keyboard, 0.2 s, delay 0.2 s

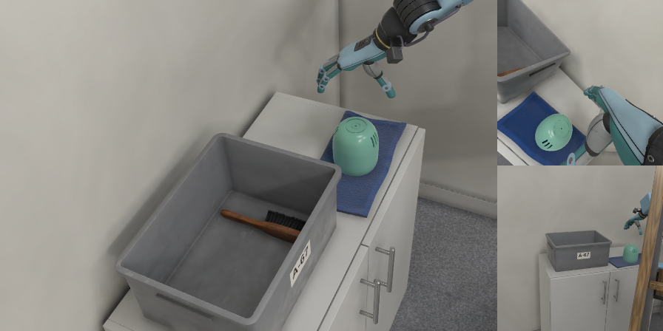R 132 871 1054, 0 100 0, -96 0 29, 96, tips 15 -27 114, 22 121 115, 4 122 116, -13 122 112, -28 118 91. Camera 1099, -8 71 70, 99 11 0

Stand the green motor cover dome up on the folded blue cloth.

esc
